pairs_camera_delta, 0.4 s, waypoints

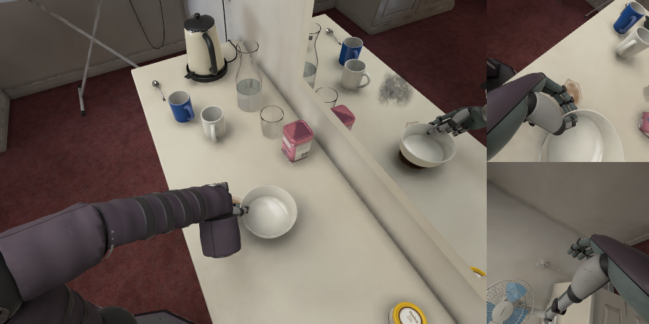R 83 864 151, 83 -51 20, 55 73 -40, 114, tips 15 -24 137, 21 109 141, 4 109 141, -13 110 136, -28 111 118. L -3 131 804, 59 -6 81, 79 -15 -59, 2, tips 15 -31 140, 23 -47 139, 5 -50 140, -9 -37 58, -23 -35 52. Camera 796, -5 -58 -82

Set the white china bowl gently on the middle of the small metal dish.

R: position x=+0 y=+0 z=+0 | L: position x=+0 y=-1 z=+0 rotation rx=+0.0 ry=+0.1 rz=+0.0 grip=+30 thumb thumb_x=+0 thumb_y=+14 thumb_z=+0 index index_x=+0 index_y=-17 index_z=+0 middle middle_x=+0 middle_y=-16 middle_z=+0 ring ring_x=+0 ring_y=+4 ring_z=+9 little little_x=+1 little_y=+2 little_z=+5
